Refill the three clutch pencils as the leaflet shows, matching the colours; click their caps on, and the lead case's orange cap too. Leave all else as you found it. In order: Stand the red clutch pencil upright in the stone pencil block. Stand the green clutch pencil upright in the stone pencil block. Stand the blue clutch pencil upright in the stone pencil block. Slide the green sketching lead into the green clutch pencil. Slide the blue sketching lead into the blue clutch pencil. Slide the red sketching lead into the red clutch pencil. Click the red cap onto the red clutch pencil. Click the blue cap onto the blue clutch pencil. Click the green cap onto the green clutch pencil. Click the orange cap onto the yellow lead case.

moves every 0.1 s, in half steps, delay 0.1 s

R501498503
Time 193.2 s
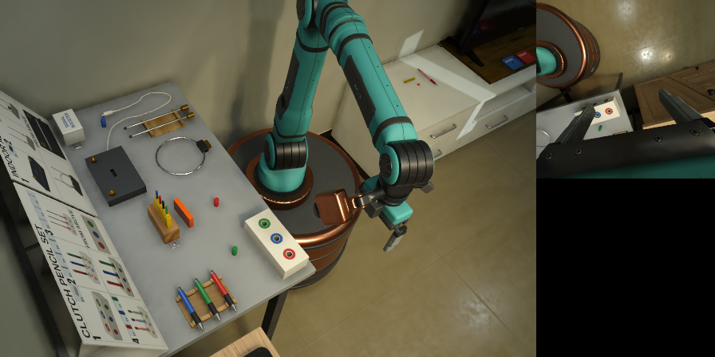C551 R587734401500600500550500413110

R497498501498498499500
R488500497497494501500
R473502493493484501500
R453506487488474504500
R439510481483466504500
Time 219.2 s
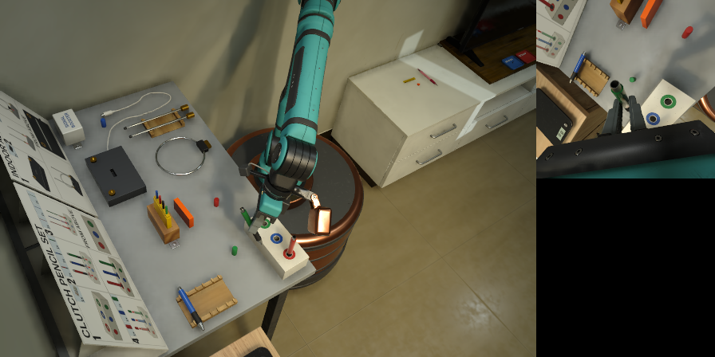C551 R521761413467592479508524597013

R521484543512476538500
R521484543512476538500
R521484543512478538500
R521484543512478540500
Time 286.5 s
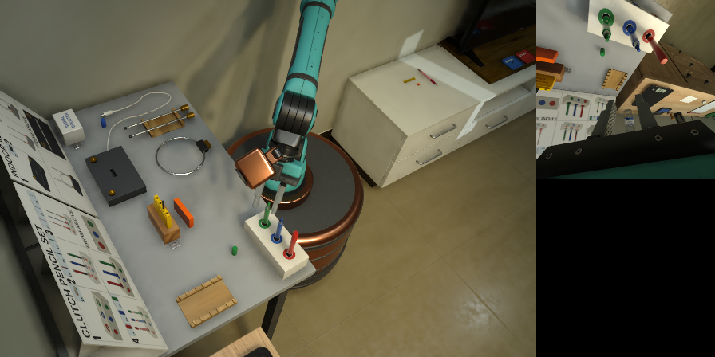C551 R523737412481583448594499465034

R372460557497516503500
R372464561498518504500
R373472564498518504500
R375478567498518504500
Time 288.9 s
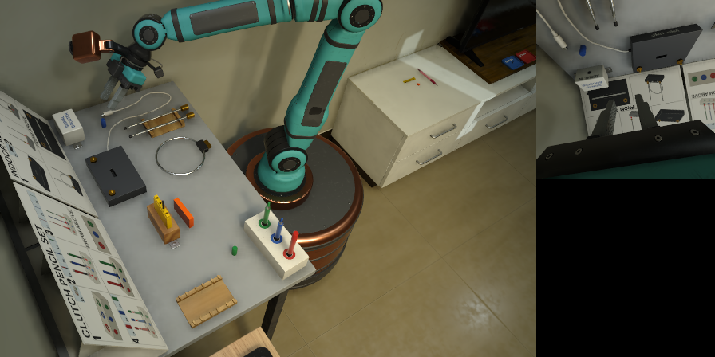C551 R416751500450577461561500421034

R455602581499512502500
R462598571500510500500
R475582550502508501500
R488560528
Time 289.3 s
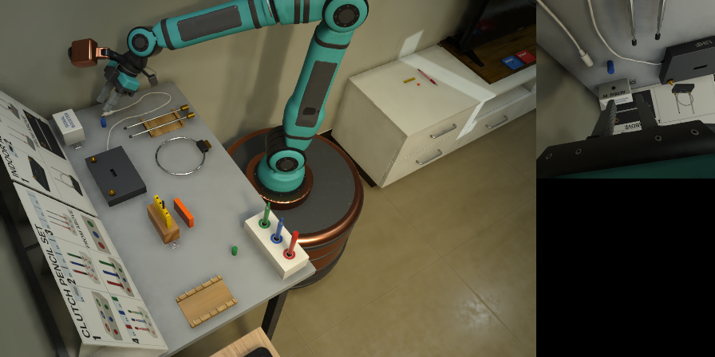C551 R408769514447576463556499417034

R498534510
hold
hold
hold
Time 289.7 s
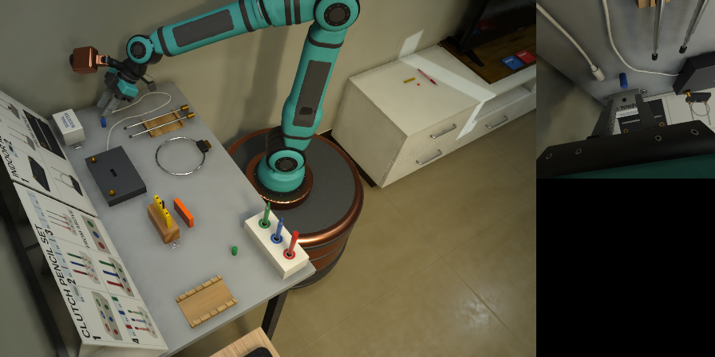C551 R406777517446576465554500416034

hold
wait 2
R498510495
R493522491
R491538490
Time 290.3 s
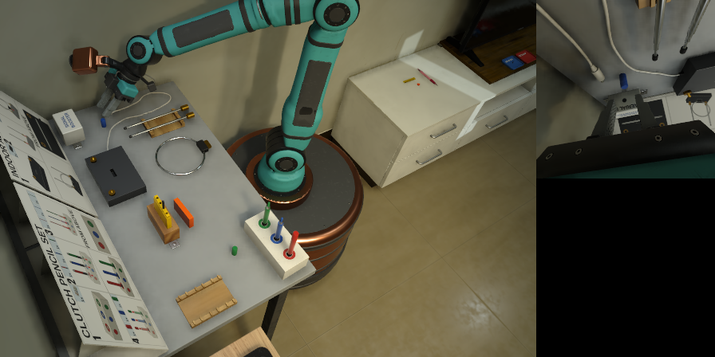C551 R406778517446577465554500416034

R493546491
R496546494
R499538497
R502524501
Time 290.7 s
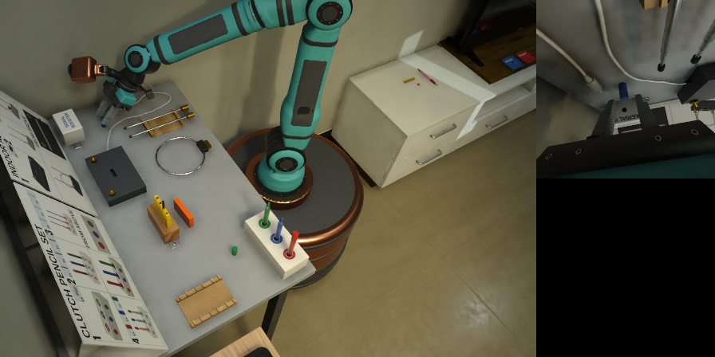C551 R404785516446577465554500416034

hold
hold
hold
hold
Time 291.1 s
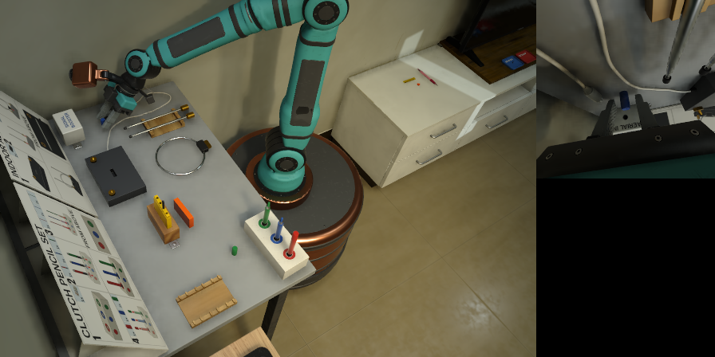C551 R404789516446577465554500416034

R500496500500498500466
hold
hold
R503498499
hold
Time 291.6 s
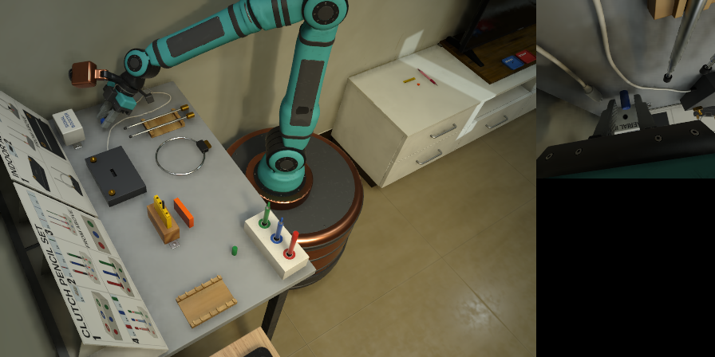C551 R404788516446577465555500416019

hold
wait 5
R502484501
R503466499
R506438490
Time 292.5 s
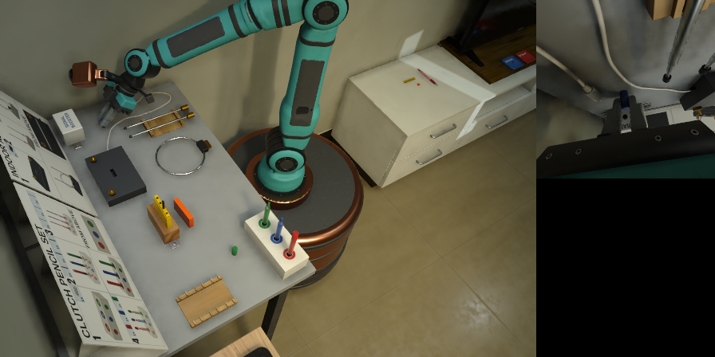C551 R404788516446577465555500416014

R516420476500498500500
R532416450500492500500
R551420426500486500500
R563430407500484500500
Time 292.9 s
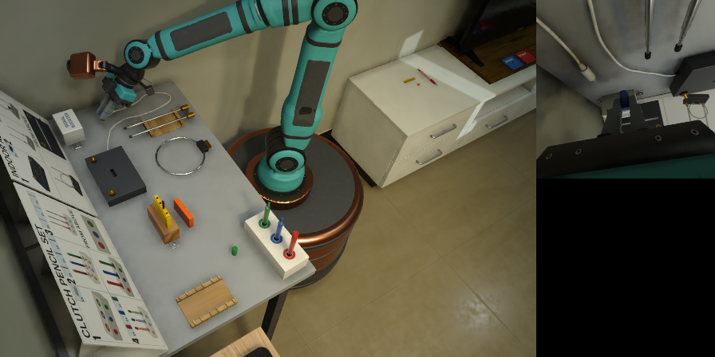C551 R406776512447577464556500417014

R570434399500482500500
R576442397498482499500
R580446397498480499500
R586452397498480499500
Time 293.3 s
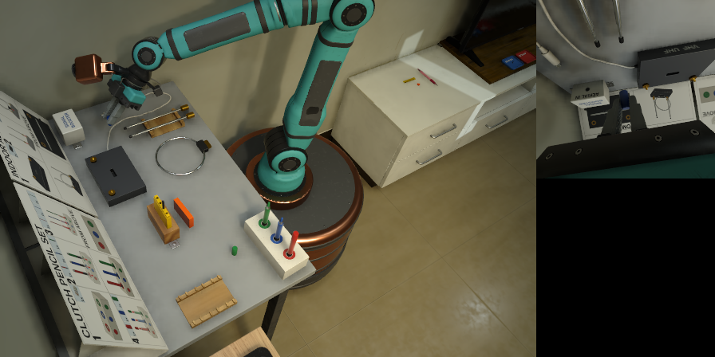C551 R417765495451577460564501423014

R590456399497480501500
R596462401498480499500
R598466405498480499500
R600470405498480499500
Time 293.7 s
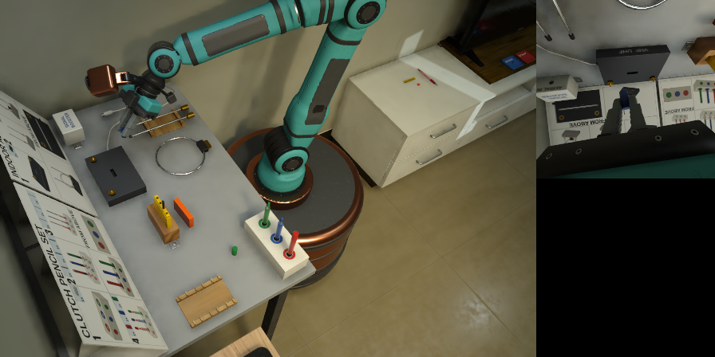C551 R431758478455577454572501430014

R602472406498480499500
R605474410498480499500
R610476414498478499500
R613476417498478499500
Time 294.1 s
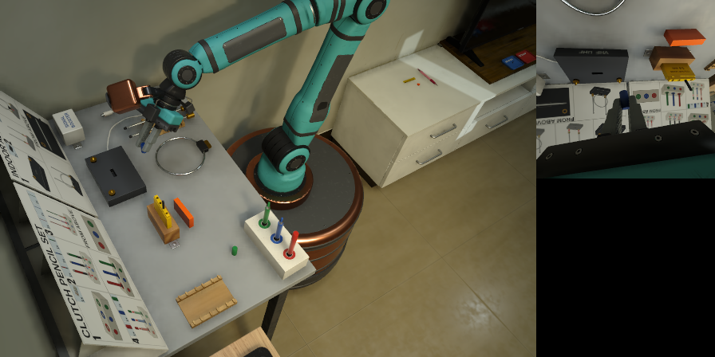C551 R448753461460577450579501439014

R616478419498478499500
R618480421499478497500
R620482427499478497500
R623482430499478497500
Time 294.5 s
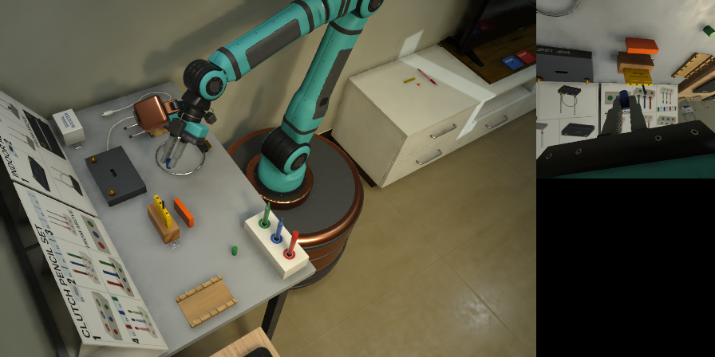C551 R467749447467577445586501449014

R625484435498478499500
R628486439498478499500
R631486442498478499500
R632488445499478497500
